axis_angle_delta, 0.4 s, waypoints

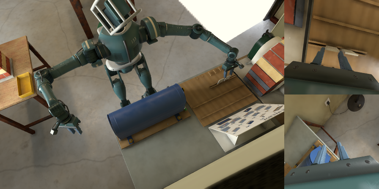R 473 -473 1067, 29 0 -96, -53 -83 -16, 36. L 449 679 821, 24 0 -97, -1 -100 0, 44. Base. Camera 935 -179 2023, -47 13 -87, 42 90 -9

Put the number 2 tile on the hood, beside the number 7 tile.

left position: -0.9 0.1 2.2; gripper: 3.8
base: 0.0 0.0 0.0
